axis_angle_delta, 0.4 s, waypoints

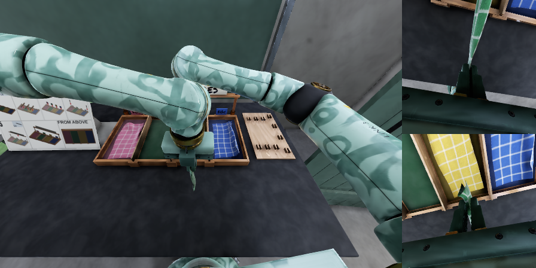R 529 -35 973, 2 -2 -100, -16 -99 2, 8. L 365 -11 973, 0 0 -100, -17 -99 0, 2. Base. Head -8 47. Camera 169 -12 1314, 68 -9 -73, -14 -99 0

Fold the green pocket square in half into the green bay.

right position: 0.0 0.0 0.0; gripper: 0.4
left position: 0.0 0.0 0.0; gripper: 0.0
base: 3.7 7.2 0.6
head: -0.1 0.0
